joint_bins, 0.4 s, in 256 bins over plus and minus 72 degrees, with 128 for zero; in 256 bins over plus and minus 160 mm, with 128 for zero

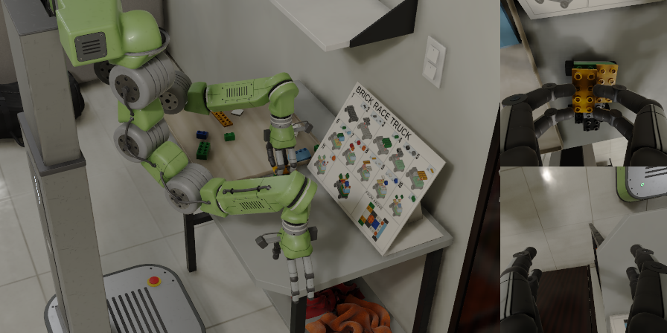R joints 55 -6 46 78 107 163 -30, 312 -530 101, 0 0 -100, 14 99 0, 126, tips 18 -74 147, 18 74 147, -18 74 147, -18 -74 147. L joints -36 14 37 54 140 129 -108, 481 -123 73, -2 -11 -99, -16 -98 11, 20, tips 18 18 130, 18 -18 129, -18 -21 130, -18 21 131. Torso joints 651. Base. Camera -323 -1700 1439, 32 72 -61, 91 -41 0

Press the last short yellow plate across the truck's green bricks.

128 128 128 128 128 128 128 255 128 128 128 128 128 128 128 128 128 128 128 128 128 130 127 127 129 127 128 11 128 128 128 128 128 128 128 128 128 128 128 128 128 128 128 128
